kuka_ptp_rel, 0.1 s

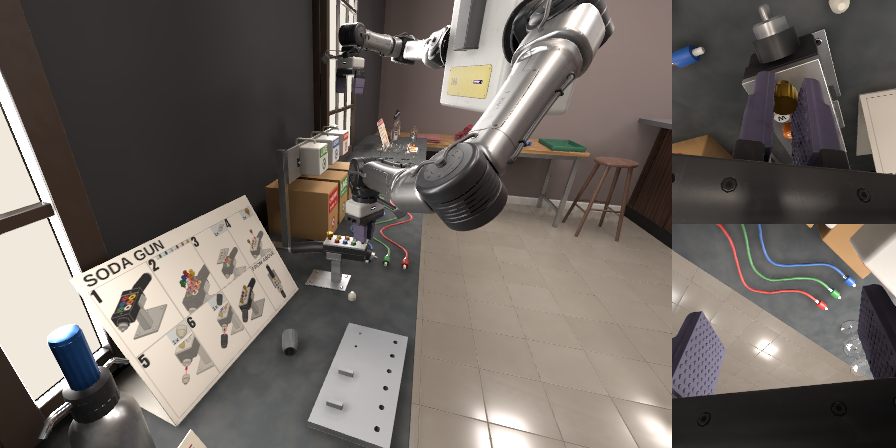R joints 25 93 -17 134 -83 91 16, 326 -402 510, 4 3 -100, 47 -88 -1, 94. L joints 46 32 -89 111 47 -83 27, 354 94 168, 0 0 -100, 81 59 0, 16. Torso joints 636. Base. Camera 517 824 549, -11 -90 -42, -99 11 1

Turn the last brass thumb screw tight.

L: PTP_REL {A1 1.81, A2 -0.05, A3 -2.30, A4 0.11, A5 0.54, A6 1.39, A7 -10.08}
L: GRIP(9.8)
